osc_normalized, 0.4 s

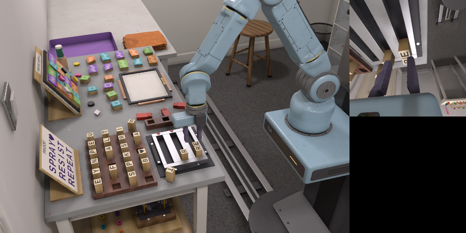R 504 64 63, 0 14 -99, -100 -4 0, 31. Base. Camera 779 939 794, -18 -79 -58, -97 25 -3

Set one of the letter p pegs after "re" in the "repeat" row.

[0.480, -0.080, 0.033, -0.050, -0.090, -0.015, 0.13, 0.000, 0.000, 0.000]
